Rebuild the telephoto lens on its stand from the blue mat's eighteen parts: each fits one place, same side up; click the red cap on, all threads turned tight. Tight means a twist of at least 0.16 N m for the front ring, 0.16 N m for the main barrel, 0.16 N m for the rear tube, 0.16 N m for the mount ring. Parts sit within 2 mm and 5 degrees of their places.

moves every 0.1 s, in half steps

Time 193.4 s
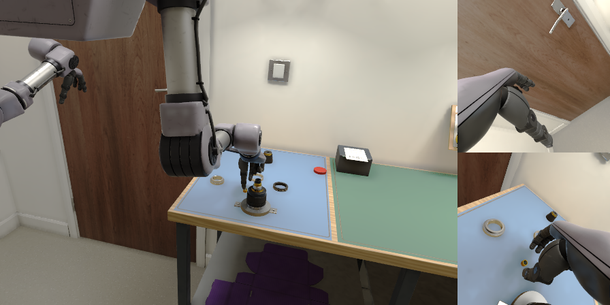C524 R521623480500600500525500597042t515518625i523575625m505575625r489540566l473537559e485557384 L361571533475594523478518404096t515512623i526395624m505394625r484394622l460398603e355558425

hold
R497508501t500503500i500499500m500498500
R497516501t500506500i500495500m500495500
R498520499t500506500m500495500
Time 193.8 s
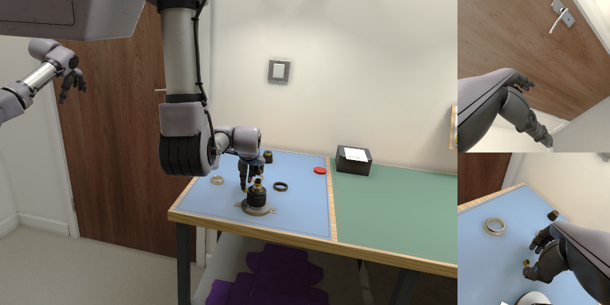C524 R520626480500600500525500597035t515522625i523572625m505572625r489540566l473538559e485557384 L361571533475594523478518404096t515512623i526395624m505394625r484394622l460398603e355558425

R500522500t500505500i500495500m500495500
R500522500t500505500i500495500m500495500
R500516500t500505500i500495500m500495500
R500510500t500505500i500495500m500495500
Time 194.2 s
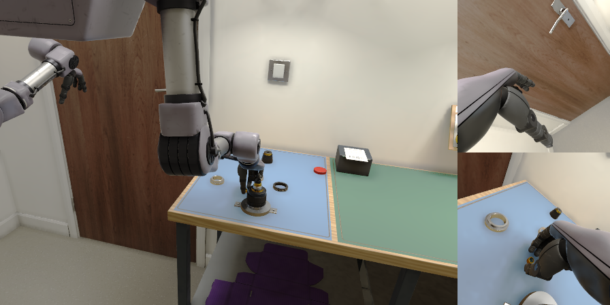C524 R520630480500600500525500597022t515528625i522566625m505566625r489540566l473538559e484557386 L361571533475594523478518404096t515512623i526395624m505394625r484394622l460398603e355558425

R500506500t500505500i500495500m500495500
Rt500505500i500495500m500495500
Rt500505500i500495500m500495500
Rt500506500i500495500m500495500
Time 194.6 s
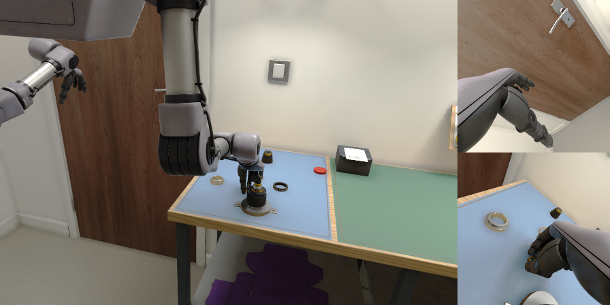C524 R520630480500600500525500597013t515532625i522559625m505559625r489540566l473538559e484557386 L361571533475594523478518404096t515512623i526395624m505394625r484394622l460398603e355558425

Rt500507499i500495500m500495500
Rt500508499i500495500m500495500
Rt500503499i499494500m500499500
Rt500506498i500499499m500498498
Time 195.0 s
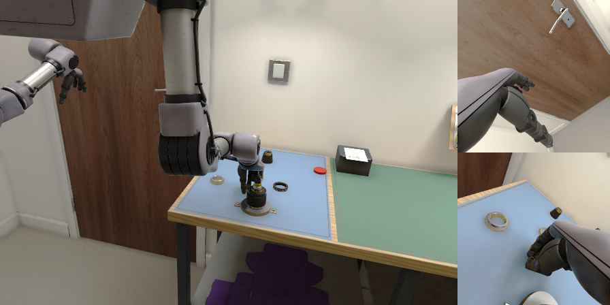C524 R520630480500600500525500597007t515534625i521555626m505557626r489540566l473538559e484557386 L361571533475594523478518404096t515512623i526395624m505394625r484394622l460398603e355558425

Rt501509497i500498498m500496498r500500498l500500498
R500500500r500500497
R500494500i500499500r500500497l500500497
R500482500m500495498r500500497
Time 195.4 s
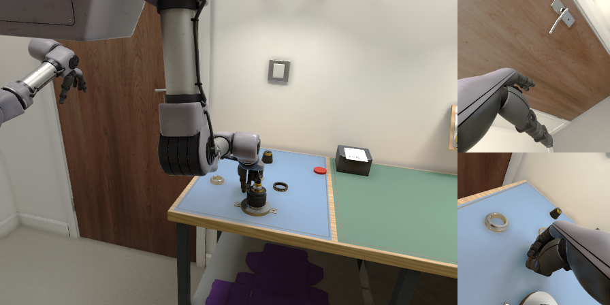C524 R520629480500600500525500597005t515536624i521555625m505558626r489540563l473538557e484557386 L361571533475594523478518404096t515512623i526395624m505394625r484394622l460398603e355558425

R500464500
R501448498i500498499r500501497l500501498
R504430491
R508418479
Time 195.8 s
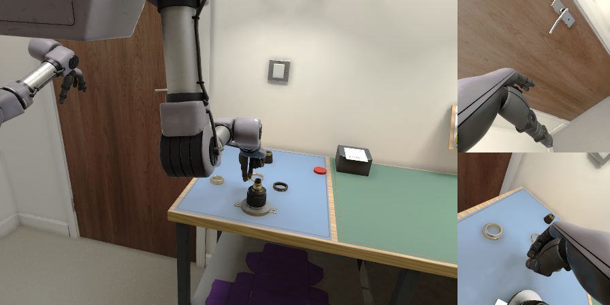C524 R521616479500600501525499597005t515536624i521555625m505558626r488541560l473538555e486556382 L361571533475594523478518404096t515512623i526395624m505394625r484394622l460398603e355558425

R516420453
R525432426
R526450418t499506499i500499500r500501499l500501499
R521468431499498502500
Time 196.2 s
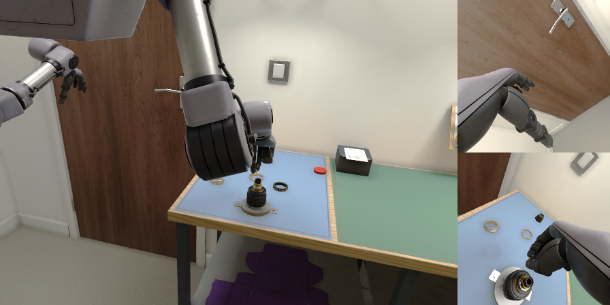C524 R525603464500600500525500597005t515536625i521555625m505558626r488542559l473539554e500545364 L361571533475594523478518404096t515512623i526395624m505394625r484394622l460398603e354558425

R516482448
R513494460
R507506477
R502512490
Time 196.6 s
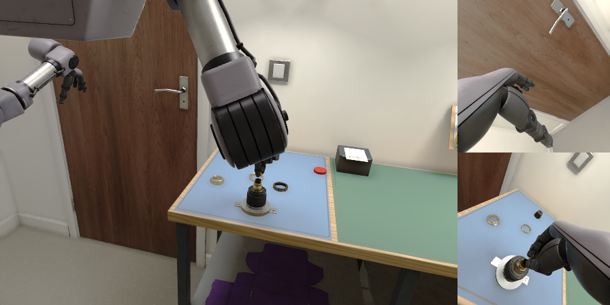C524 R528602456500600500524500597005t515536625i521555625m505558626r488542559l472539554e510535355 L361571533475594523478518404096t515512623i526395624m505394625r484394622l460398603e355558425

R501510498
R500506500
hold
hold
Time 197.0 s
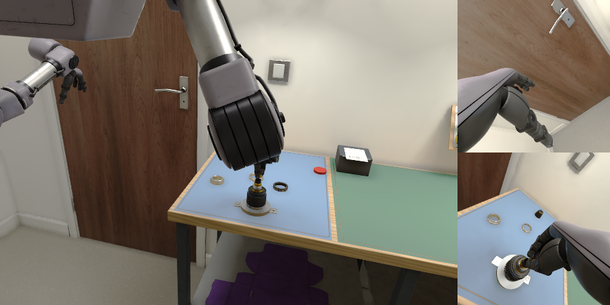C524 R527603456500600500524500597005t515536625i521555625m505558626r488542559l472539554e509535355 L361571533475594523478518404096t515512623i526395624m505394625r484394622l460398603e355558425

hold
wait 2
R496502499505500491500
R494504498508500484500
R493508497504504489500
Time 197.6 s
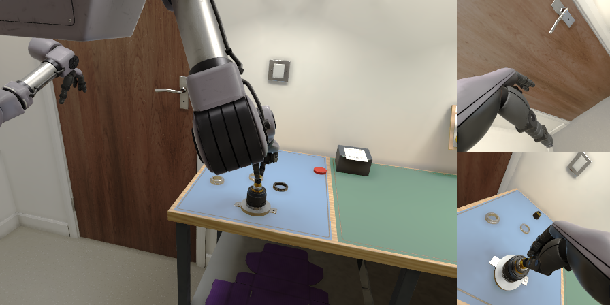C524 R527604456506600503524495597005t515536625i521555625m505558626r488542559l472539554e504537354 L361571533475594523478518404096t515512623i526395624m505394625r484394622l460398603e355558425

R498508499501510496500
R502508501501520498500
R500506500500528500500
R499506502500530500500
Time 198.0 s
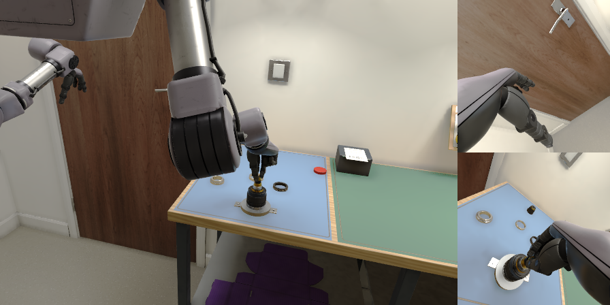C524 R527605456508600503540494592005t515536625i521555625m505558626r488542559l472539554e495541355 L361571533475594524478518404096t515512623i526395624m505394625r484394622l460398603e355558425

R501504503500528500500
R499502502500518500500
hold
hold
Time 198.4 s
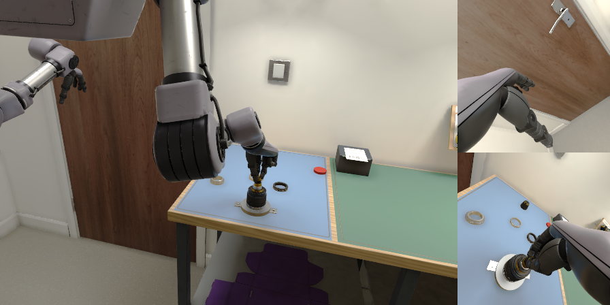C524 R527606456508600502550495587005t515536625i521555625m505558626r488542559l472539554e489544358 L361571533475594523478518404096t515512623i526395624m505394625r484394622l460398603e355558425

R500502500500502500500t500505499m500495498
Rt500502499i500499500m500498499
R500500500t500499500i500501500m500501500
hold
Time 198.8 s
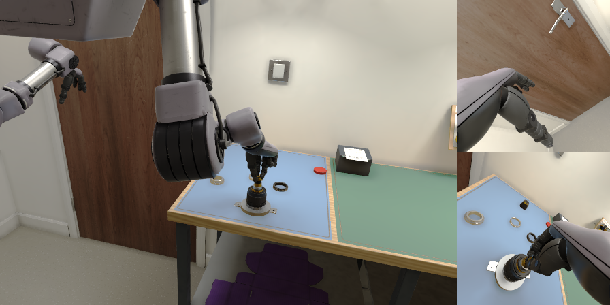C524 R527606456508600502550494586007t515535625i521555625m505559626r488542559l472539554e489544358 L361571533475594523478518404096t515512623i526395624m505394625r484394622l460398603e355558425

R500498500500502500500t500499500i500502500m500501500
R500498500t500499500i500502500m500501500
R500492500t500497500i500503500m500503500
R500486500t500495499i501507500m500506499r500499502l500499502
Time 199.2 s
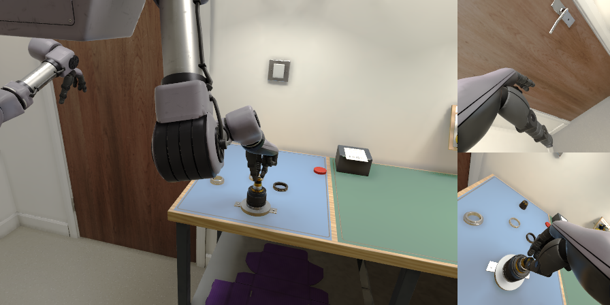C524 R527605456508600502551494586012t515532625i521558625m505561626r488542559l472539554e489544358 L361571533475594523478518404096t515512623i526395624m505394625r484394622l460398603e355558425

R500478500t500493499i501510500m500508499r500499505l500499504
R500476500t500491499i501511500m500509499r500499505l500499504
R500478500t500490500i501511500m500510500r500499504l500499503
R500482500t500489500i501511500m500510500r500499503l500499502
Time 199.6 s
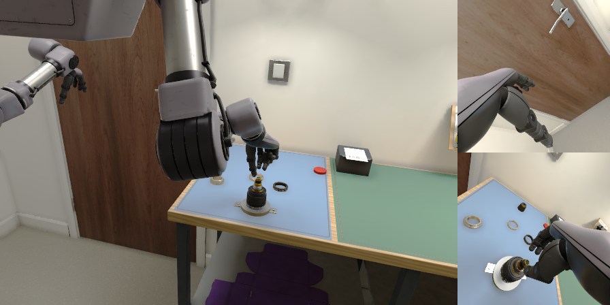C524 R527600456508600502551494586035t515522624i523571625m505573625r489540564l473538558e490543356 L361571533475594523478518404096t515512623i526395624m505394625r484394622l460398603e355558425

R500490500t500489500i501511500m500511500
Rt500489500i501511500m500510500l500500501
Rm500506500
hold
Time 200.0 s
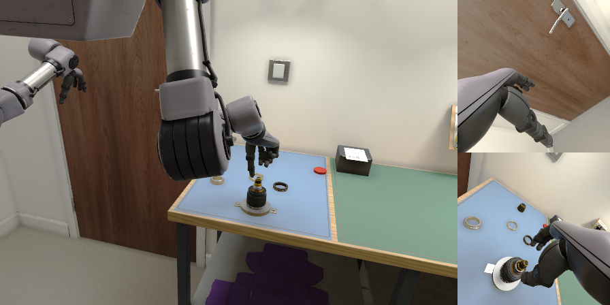C524 R527599456508600502551495586058t515510624i524584625m505584625r489540566l473538559e491542356 L361571533475594523478518404096t515512623i526395624m505394625r484394622l460398603e355558425

hold
R500498500
hold
R500500500
R500500500
R500496500
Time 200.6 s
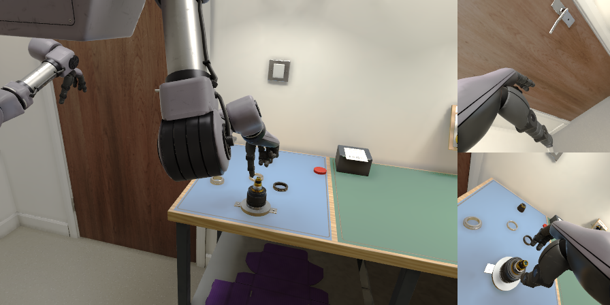C524 R527599456508600502551495586059t514509624i524584625m505584625r489540566l473538559e491542356 L361571533475594523478518404096t515512623i526395624m505394625r484394622l460398603e355558425

R502490501499500504500
R502490501498500510500
R502490501498500512500
R503492499498498510500
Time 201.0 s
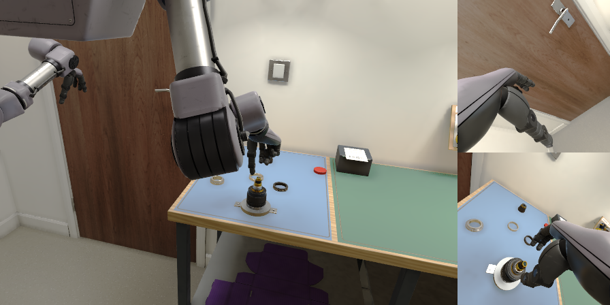C524 R527597456502600501551498586059t514509624i524584625m505584625r489540566l473538559e497541356 L361571533475594523478518404096t515512623i526395624m505394625r484394622l460398603e355558425

R500494500
R500496500499500502500
hold
hold
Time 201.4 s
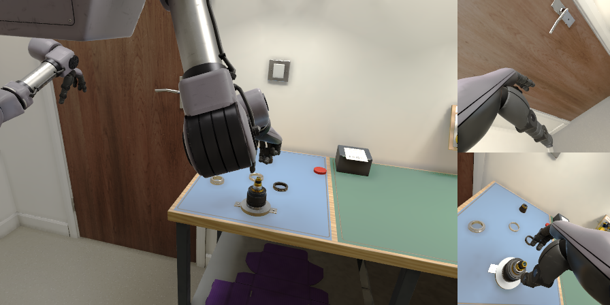C524 R527596456500600500551500586059t514509624i524584625m505584625r489540566l473538559e500539355 L361571533475594523478518404096t515512623i526395624m505394625r484394622l460398603e355558425

hold
B501500500
B508500500
B518500500
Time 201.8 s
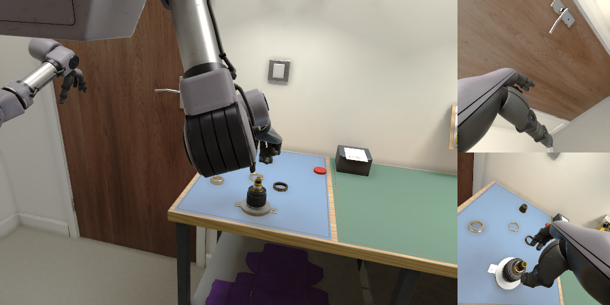C524 R527596457500600500551500586059t514509624i524584625m505584625r489540566l473538559e501539356 L361571534475594523478518404096t515512623i526395624m505394625r484394622l460398603e355558426

B522500500
B516500500
hold
hold
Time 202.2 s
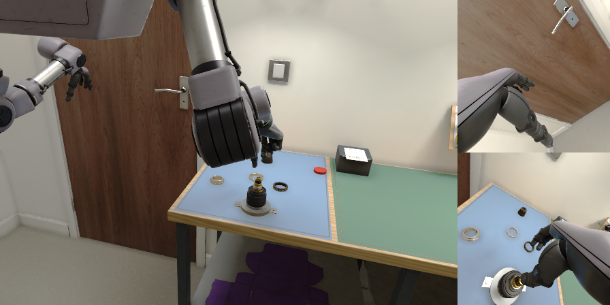C524 R529596465500600500551500586059t514509624i524584625m505584625r489540566l473538559e502539363 L363571542475594524478518404096t515512623i526395624m505394625r484394622l460398603e357558433

hold
hold
hold
hold
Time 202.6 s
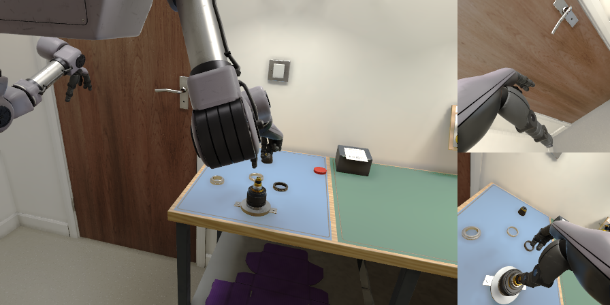C524 R529596464500600500551500586059t514509624i524584625m505584625r489540566l473538559e502539363 L363571541475594523478518404096t515512623i526395624m505394625r484394622l460398603e357558432

R503502510t501499500i500501500m500502500
R506506524t501497500i500503500m500504500
R508510546t500497500
R513516565500502500500
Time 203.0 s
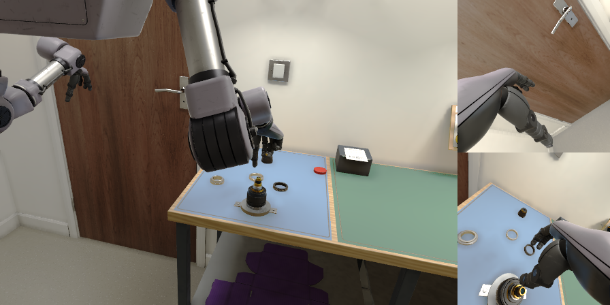C524 R530598471500600500551500586065t515507624i524587625m505587625r489540566l473538559e500544368 L363571541475594523478518404096t515512623i526395624m505394625r484394622l460398603e357558432

R518520586
R520524602500502500500
R522526609
R524526615501504498500
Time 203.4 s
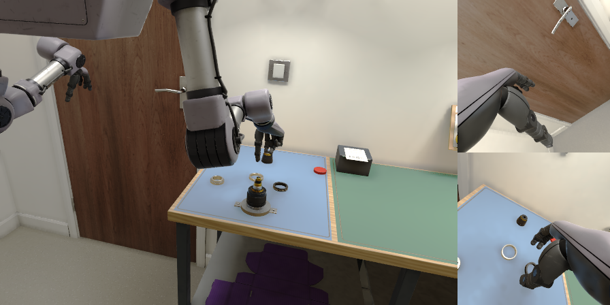C524 R535603493499600500552500585066t515507624i524587625m505587625r489540566l473538559e496556392 L363571541475594524478518404096t515512623i526395624m505394625r484394622l460398603e357558432

R524526615
R523526616
R524526615501502498500
R524526610501504498500
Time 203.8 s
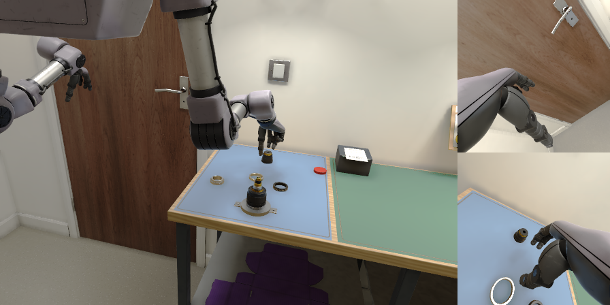C524 R541609519499600500554500584066t515507624i524587625m505587625r489540566l473538559e495558421 L363571541475594524478518404096t515512623i526395624m505394625r484394622l460398603e357558432

R523526607
R522526603501504498500
R519524583
R514522559
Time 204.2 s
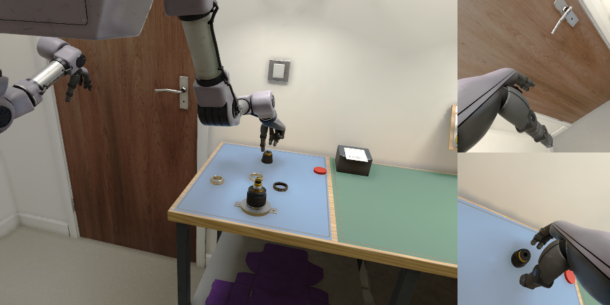C524 R545615539499600500555501583066t515507624i524587625m505587625r489540566l473538559e496552445 L363571541475594524478518404096t515512623i526395624m505394625r484394622l460398603e357558432

R508520535
R504518517
R503514503
R502508501
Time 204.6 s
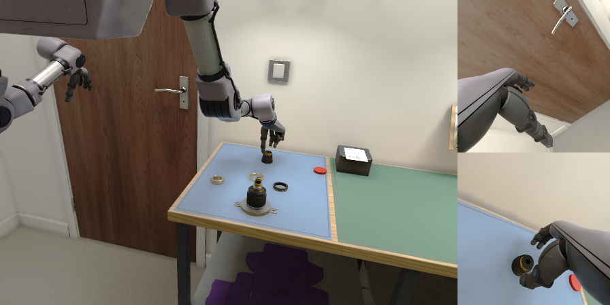C524 R546618543500600500556500583066t515507624i524587625m505587625r489540566l473538559e497549452 L363571541475594523478518404096t515512623i526395624m505394625r484394622l460398603e357558432

hold
hold
hold
R501508498t500504500i500496500m500496500
R501516498t500506500i499494500m500495500
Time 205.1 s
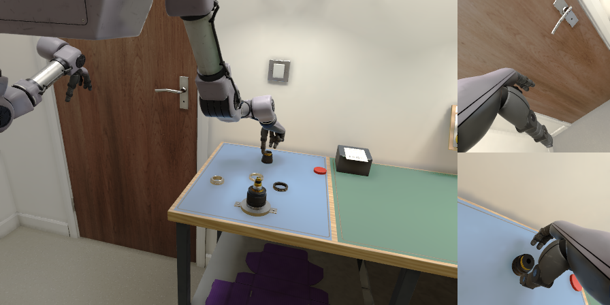C524 R546619543500600500556500583062t515508624i524585625m505585625r489540566l473538559e497549453 L363571541475594523478518404096t515512623i526395624m505394625r484394622l460398603e357558432

R500522500m500495500
R499526502t500505500i499495500m500495500
R499522502t500504500i500495500m500495500
R500518500t500504500i500495500m500495500
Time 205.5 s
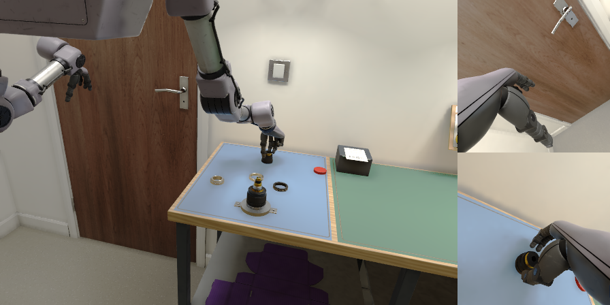C524 R546624543500600500556500583049t515514624i523578625m505579625r489540566l473538559e497547455 L363571541475594524478518404096t515512623i526395624m505394625r484394622l460398603e357558432

R501510498t500504500i500495500m500495500
R500504500t500504500i500496500m500495500
R500502500t500504500i500496500m500495500
Rt500504500i500496500m500495500
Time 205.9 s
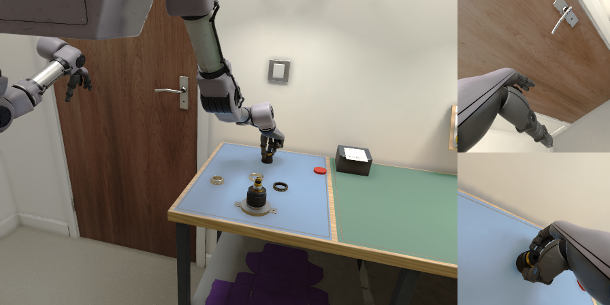C524 R546625543500600500556500583039t515519624i523573625m505573625r489540566l473538559e498547456 L363571541475594523478518404096t515512623i526395624m505394625r484394622l460398603e357558432

Rt500504500i500496500m500495500
Rt500499500i500496500m500495500
Ri500496500m500498500
Rt500504499i500499500
Rt501512498i500499499m500497498r500501499l500500499
